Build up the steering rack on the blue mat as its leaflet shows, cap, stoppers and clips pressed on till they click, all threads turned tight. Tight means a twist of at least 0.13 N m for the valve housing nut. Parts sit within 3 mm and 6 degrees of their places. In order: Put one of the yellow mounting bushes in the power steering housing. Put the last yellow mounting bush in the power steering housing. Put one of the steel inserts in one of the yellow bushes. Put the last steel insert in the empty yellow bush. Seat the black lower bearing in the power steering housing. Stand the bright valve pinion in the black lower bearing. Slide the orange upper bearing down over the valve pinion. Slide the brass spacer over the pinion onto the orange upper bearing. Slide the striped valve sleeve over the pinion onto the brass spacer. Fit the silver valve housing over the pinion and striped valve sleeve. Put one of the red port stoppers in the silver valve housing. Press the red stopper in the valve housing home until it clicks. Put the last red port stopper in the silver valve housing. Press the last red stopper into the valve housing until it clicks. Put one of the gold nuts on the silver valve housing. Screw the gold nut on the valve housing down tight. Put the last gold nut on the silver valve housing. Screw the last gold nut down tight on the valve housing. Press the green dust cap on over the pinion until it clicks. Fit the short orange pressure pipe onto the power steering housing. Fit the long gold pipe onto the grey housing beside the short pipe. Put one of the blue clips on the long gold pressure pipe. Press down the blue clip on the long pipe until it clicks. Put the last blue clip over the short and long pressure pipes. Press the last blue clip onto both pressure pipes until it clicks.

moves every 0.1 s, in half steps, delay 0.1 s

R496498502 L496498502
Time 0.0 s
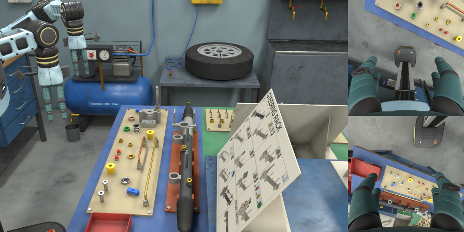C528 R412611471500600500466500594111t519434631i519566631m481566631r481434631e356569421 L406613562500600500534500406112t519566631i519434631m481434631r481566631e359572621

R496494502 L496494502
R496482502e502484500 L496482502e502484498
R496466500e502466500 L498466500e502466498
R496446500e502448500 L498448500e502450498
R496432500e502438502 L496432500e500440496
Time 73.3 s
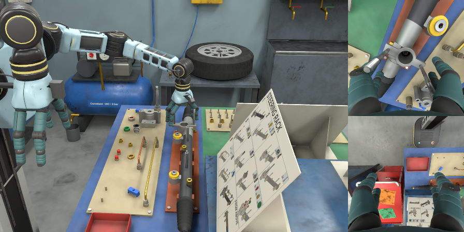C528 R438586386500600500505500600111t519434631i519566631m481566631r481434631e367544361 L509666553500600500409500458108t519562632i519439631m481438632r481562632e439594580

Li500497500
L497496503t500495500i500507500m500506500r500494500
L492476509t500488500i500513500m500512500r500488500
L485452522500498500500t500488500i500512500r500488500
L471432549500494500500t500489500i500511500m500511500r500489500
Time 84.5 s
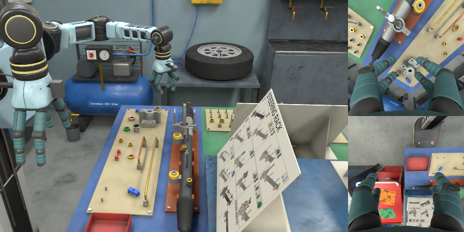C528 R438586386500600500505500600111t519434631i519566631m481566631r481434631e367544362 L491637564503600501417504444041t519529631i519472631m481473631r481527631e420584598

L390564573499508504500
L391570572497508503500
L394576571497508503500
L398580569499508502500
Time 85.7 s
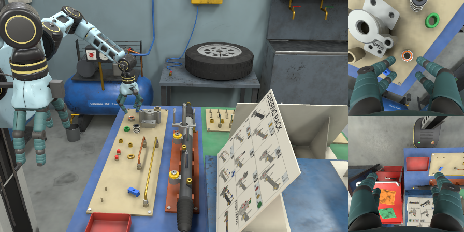C528 R438586386500600500505500600111t519434631i519566631m481566631r481434631e367544362 L448676594500600499411500454042t519529631i519471631m481472631r481529631e387576607

hold
hold
hold
L498512499
L500526497500498500500
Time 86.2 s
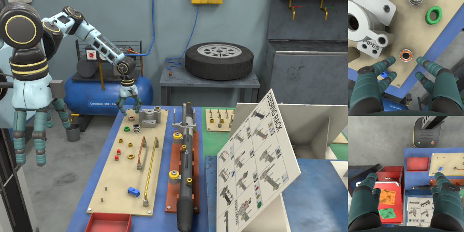C528 R438586386500600500505500600111t519434631i519566631m481566631r481434631e367544362 L448678594500600500411500455042t519529631i519471631m481472631r481529631e388577607

L500534497
L498532499
L498522499
hold
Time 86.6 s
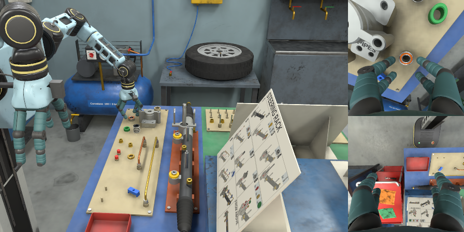C528 R438586386500600500505500600111t519434631i519566631m481566631r481434631e367544362 L448683594500600500411500454042t519529631i519471631m481472631r481529631e390579607

hold
L497500500
hold
hold
L497500500t500489500i500511500m500511500r500489500
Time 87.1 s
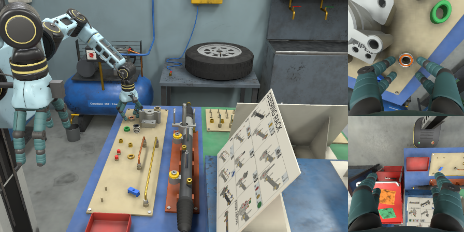C528 R438586386500600500505500600111t519434631i519566631m481566631r481434631e367544362 L448684594500600500411500454042t519529631i519471631m481472631r481529631e391579607

L498502499t500496500i500507499m500506499r500493499
Lt500497500i500504500m500504500r500496500
Lt499500500m500505500r500495500
Lt500500501
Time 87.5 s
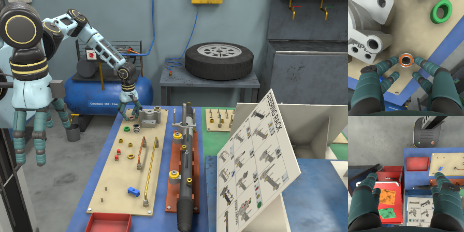C528 R438586386500600500505500600111t519434631i519566631m481566631r481434631e367544362 L448685594500600500411500454031t519524631i519477631m481478631r481522631e391579606

Lt500500501
Lt500494498i500510497m500507497r500493497
Lt500485495i500521493m500517493r500483493
Lt500480493i500529489m500524489r500476489
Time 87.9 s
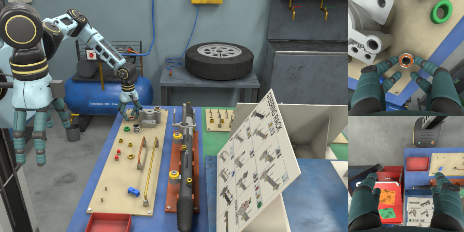C528 R438586386500600500505500600111t519434631i519566631m481566631r481434631e367544362 L448685594500600500411500454028t518522631i519478631m481484630r481516630e391579606

Li500527489m500519491
L497496500i500527489m500511495r500488495
L497490500i500528488
L497470500
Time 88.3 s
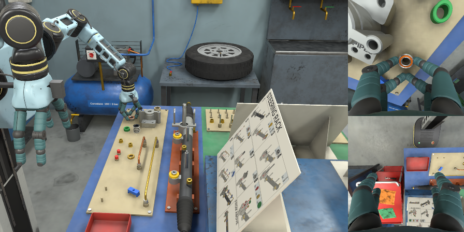C528 R438586386500600500505500600111t519434631i519566631m481566631r481434631e367544362 L448685594500600500411500454026t518520631i519479631m481494626r481505626e391579606

L501444498
L513412490
L529388477
L551382462
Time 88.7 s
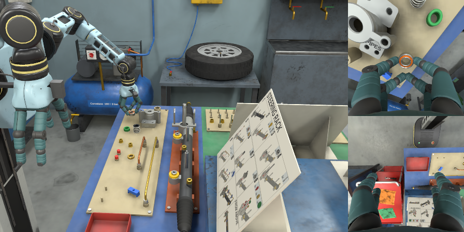C528 R438586386500600500505500600111t519434631i519566631m481566631r481434631e367544362 L449678594500600500411500454025t518521631i519479631m481494626r481505627e388577607

L571388450500502500500
L587400439
L599412431
L607422427500502500500
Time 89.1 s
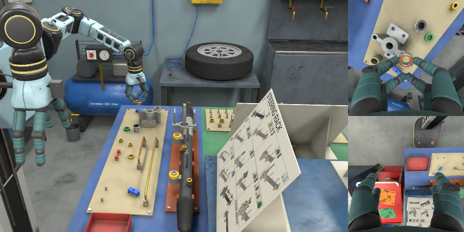C528 R438586386500600500505500600111t519434631i519566631m481566631r481434631e367544362 L460659586501600500411501454025t518520631i519479631m481494626r481505627e390576607

L611430422
L614438419500502500500
L615444418500502500500e623526458
L616452416500502500500e624516448
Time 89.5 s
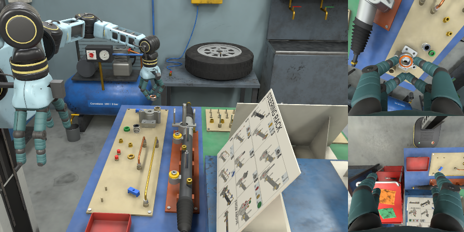C528 R439586386500600500505500600111t519434631i519566631m481566631r481434631e367544362 L478648574500600500411500455025t518520631i519479631m481494626r481505627e405582604

L618456417e627512435
L620464417501502498500
L616472419
L599488431500502497500
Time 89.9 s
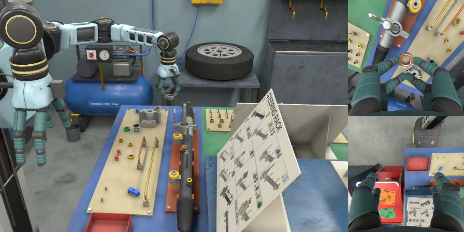C528 R439586386500600500505500600111t519434631i519566631m481566631r481434631e367544361 L497642562499600500410499456025t518520631i519479631m481494626r481505627e425585595

L575500445
L545506467
L521506483
hold
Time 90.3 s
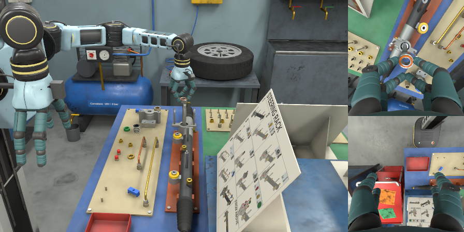C528 R439586385500600500505500600111t519434631i519566631m481566631r481434631e367544362 L508642553499600500410499457025t518520631i519479631m481494626r481505627e437586584

hold
hold
hold
hold
hold
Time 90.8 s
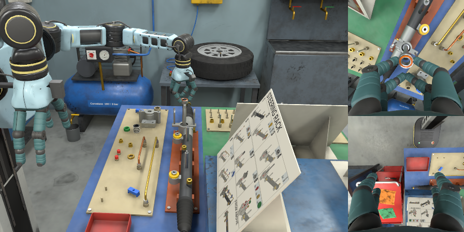C528 R438586386500600500505500600111t519434631i519566631m481566631r481434631e367544361 L509642553500600500410500457025t518520631i519479631m481494626r481505627e438586583

L498500499
L498504499
L498510499
L497514500
L497514500
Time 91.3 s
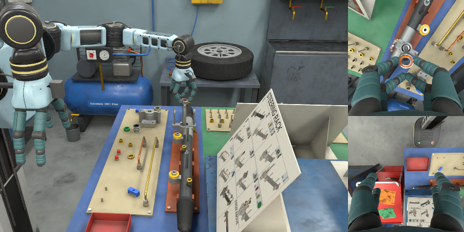C528 R438586386500600500505500600111t519434631i519566631m481566631r481434631e367544361 L509643553500600500410500457025t518520631i519479631m481494626r481505627e438587583

L497512500
L497508500
hold
hold
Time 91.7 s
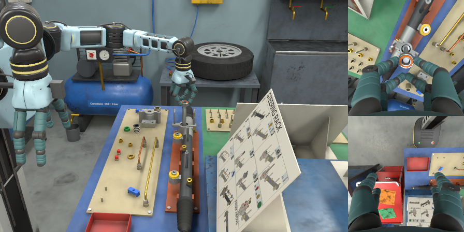C528 R438586386500600500505500600111t519434631i519566631m481566631r481434631e367544361 L509645553500600500410500457025t518520631i519479631m481494626r481505627e438587583

hold
L497526500
L497552500
L497570500
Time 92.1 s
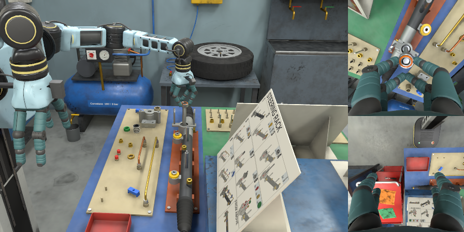C528 R438586386500600500505500600111t519434631i519566631m481566631r481434631e367544361 L509647553500600500410500457025t518520631i519479631m481494626r481505627e438588583

L499572502
L499566502
L497558500
L497546500
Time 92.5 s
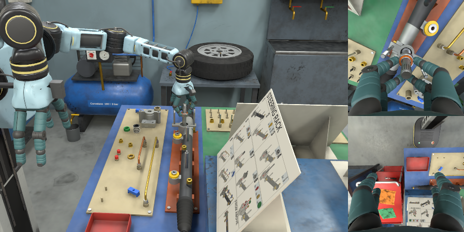C528 R439586386500600500505500600111t519434631i519566631m481566631r481434631e367544361 L509658553500600500410500457025t518521631i519479631m481494626r481505627e439592581

L497536500
L497528500
L497522500
L497520500t500484494i500529487r500489494
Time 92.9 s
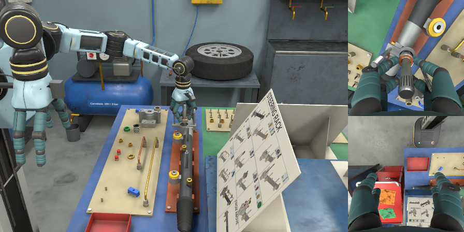C528 R438586386500600500505500600111t519434631i519566631m481566631r481434631e367544361 L509663553500600500410500457025t518521631i519479631m481494626r481505627e439594580

L497516500
L497512500
hold
hold
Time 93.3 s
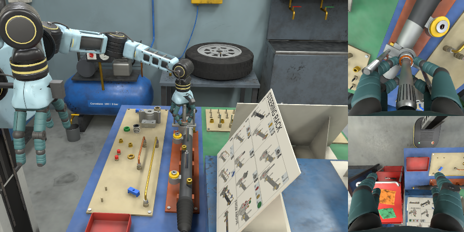C528 R438586386500600500505500600111t519434631i519566631m481566631r481434631e367544361 L509666553500600500410500457025t518521631i519479631m481494626r481505627e439595580

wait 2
L500498500t500492498i500515495m500506497r500494497
L500494500t500501500i500500501m500501500r500501500
L500482500t500502500i500498500m500498500r500502500
L498472499t500504500i500496500m500496500r500504500
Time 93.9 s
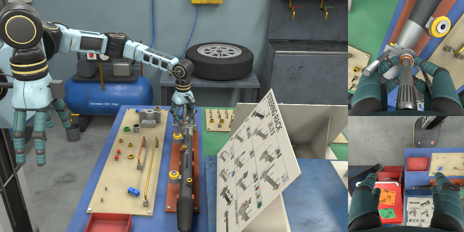C528 R438586386500600500505500600111t519434631i519566631m481566631r481434631e367544361 L509667553500600500410500457028t518522631i519478631m481493627r481507627e439595579

L497474500t500505500i500494499m500488502r500512502
L497482500t500504500i500496500m500486503r500515503
Lt500501500i500499500m500487503r500514503
Lm500490502r500510502
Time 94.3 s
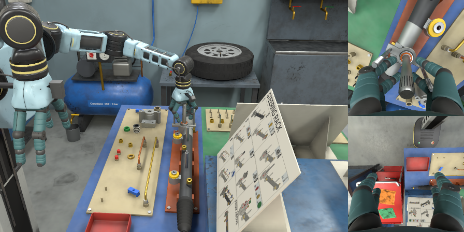C528 R438586385500600500505500600111t519434631i519566631m481566631r481434631e367544361 L509663553500600500410500457038t518527631i519473631m481482629r481518629e439594580

hold
Lm500496501
Lr500502501
Lt500505502i500494502m500493503r500507503
Lt500518503i500481503m500480503r500520503
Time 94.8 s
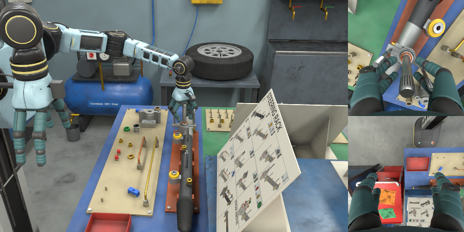C528 R438586386500600500505500600111t519434631i519566631m481566631r481434631e367544361 L509663553500600500410500457036t518526631i519474631m481475631r481525631e439594580

Lt500528502i500468502m500468502r500532502
Lt500533498i500466498m500466498r500534498
Lt500524497i500475497m500475497r500525497
Li500486497
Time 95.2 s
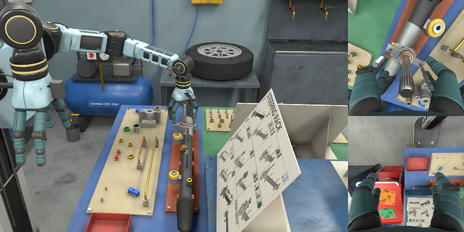C528 R438586386500600500505500600111t519434631i519566631m481566631r481434631e367544361 L509663553500600500410500457089t518553634i519448634m481448634r481552634e439594580

hold
hold
L497474500t500494500i500505500m500506500r500495500
L497444500t500488500i500511500m500512500r500488500
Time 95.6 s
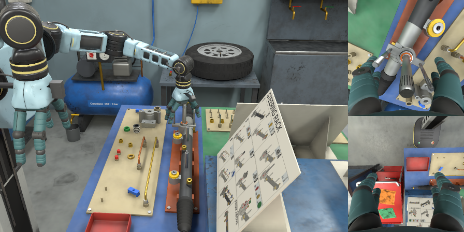C528 R438586386500600500505500600111t519434631i519566631m481566631r481434631e367544361 L509663553500600500410500457112t518566631i519435631m481435631r481565631e439594580

L491406495501498498500t500488500i500511500
L480384489500492500500t500489499i500510499m500511499r500490499
L453386472500476500500t500489499i500510499m500511499r500490499
L424408454502460501500t500488494i500510499m500511496r500489497
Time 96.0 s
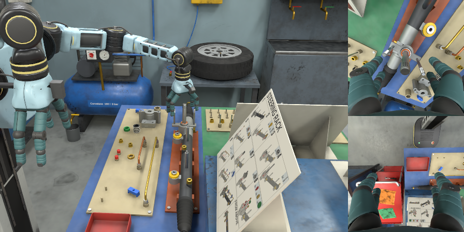C528 R439586386500600500505500600111t519434631i519566631m481566631r481434631e367544361 L509652552501600500410501456091t518553631i519446632m481447631r481554631e438590583

L398448436502446501500t500486488i500511493m500512489r500488491
L382486426500438503500t500483483i500513487m500518483r500485485
L378522422499436502500t500487485i500517482m500515484r500484483
L378546422499434502500t500491490i500514485m500512487r500487486
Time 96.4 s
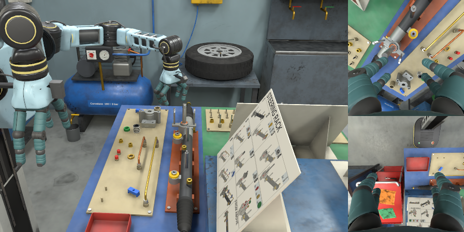C528 R438586386500600500505500600111t519434631i519566631m481566631r481434631e367544361 L496641543502600501424502436060t519535620i519459626m481462623r481539624e433587588

L382562423499436502500t500497496i500510489m500504494r500494493
L385574426497438503500t500498499i500504496m500503497r500497497e489524504
L390582427497442503500i500500499m500501500r500500499
L394590430497444503500t500497498i500503499m500505498r500495498
